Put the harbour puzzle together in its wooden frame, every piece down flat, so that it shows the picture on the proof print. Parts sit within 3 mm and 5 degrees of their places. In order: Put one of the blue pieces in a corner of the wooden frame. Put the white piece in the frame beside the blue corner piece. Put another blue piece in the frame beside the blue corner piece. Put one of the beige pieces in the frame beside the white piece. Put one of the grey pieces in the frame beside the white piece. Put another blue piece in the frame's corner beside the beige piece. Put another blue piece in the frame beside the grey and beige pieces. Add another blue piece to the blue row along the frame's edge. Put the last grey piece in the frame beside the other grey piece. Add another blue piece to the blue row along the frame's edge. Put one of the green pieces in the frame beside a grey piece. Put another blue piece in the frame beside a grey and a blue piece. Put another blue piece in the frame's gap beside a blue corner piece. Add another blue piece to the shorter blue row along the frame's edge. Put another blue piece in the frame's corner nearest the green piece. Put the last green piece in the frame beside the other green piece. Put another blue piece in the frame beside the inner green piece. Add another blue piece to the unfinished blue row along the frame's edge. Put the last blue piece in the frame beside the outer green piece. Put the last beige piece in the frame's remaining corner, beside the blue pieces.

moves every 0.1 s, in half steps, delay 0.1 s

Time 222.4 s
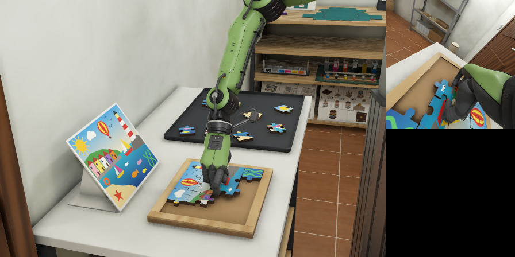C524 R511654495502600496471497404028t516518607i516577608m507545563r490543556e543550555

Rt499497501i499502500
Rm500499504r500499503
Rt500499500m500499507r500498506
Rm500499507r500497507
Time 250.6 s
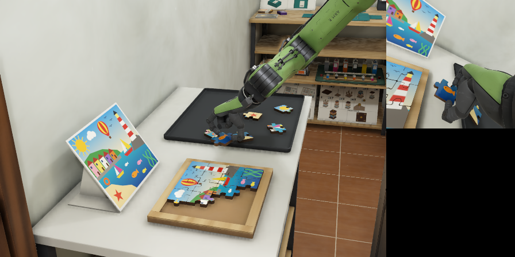C524 R517643541496600504420494559028t516519607i516577608m507545563r489543556e574594588

B500500565
B500500568
B500500566
B500500559
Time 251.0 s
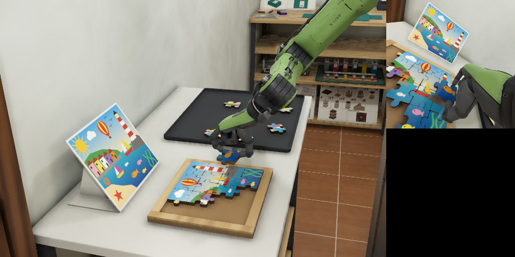C524 R520643515495600503411494544028t516519607i516577608m507545563r489543556e569594574

B500500548
B500500535
B500500519
R501500503
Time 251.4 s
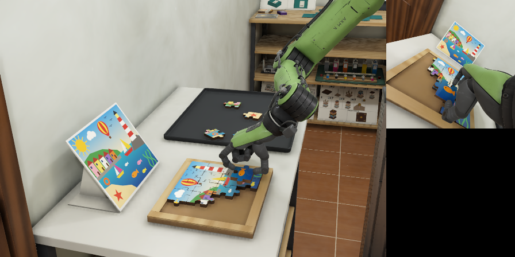C524 R526643494495600502405494530028t516519607i516577608m507545563r489543556e565594559

hold
R499500502
hold
hold
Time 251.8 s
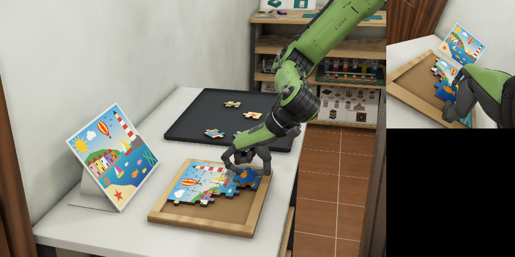C524 R526643493494600502405494529028t516519607i516577608m507545563r489543556e565594558

hold
R502514501499500497500
R502526501
R502518501499500497500
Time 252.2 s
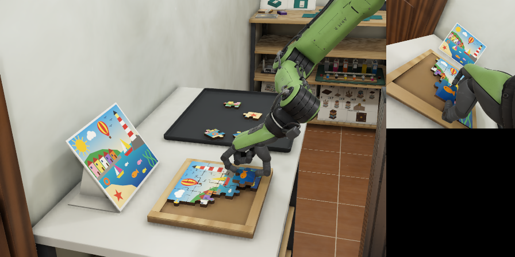C524 R527645493496600502405495529028t516519607i516577608m507545563r489543556e566595558

hold
hold
R500500500
hold
R500508500498500499500
